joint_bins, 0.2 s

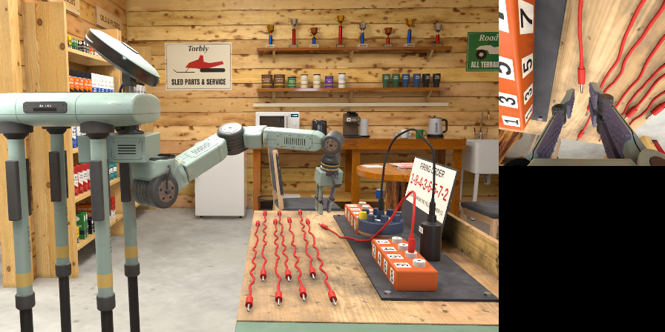R joints -53 114 101 76 76 95 54, 783 216 79, -8 25 -97, -96 -28 0, 24. Torso joints 562. Base. Camera 563 -1468 432, -3 99 -12, 100 3 0

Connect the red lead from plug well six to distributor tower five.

132 121 133 132 132 122 119 51 128 128 128 128
